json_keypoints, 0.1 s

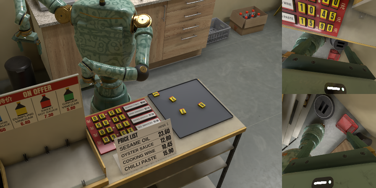R 273 -388 1100, 0 0 -100, 0 -100 0, 110. L 443 38 989, 0 0 -100, 64 -77 0, 110. Base. Camera 1574 554 2140, -72 -15 -68, -22 97 3
{"right": {"points": [273.2, -388.3, 1220.1, 273.1, -323.3, 1100.1, 273.1, -453.3, 1100.1]}, "left": {"points": [443.5, 37.6, 1108.8, 485.0, -11.5, 988.5, 401.7, 87.7, 989.1]}, "base": [0.0, 0.0, 0.000]}

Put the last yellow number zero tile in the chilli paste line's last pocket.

{"done": true}
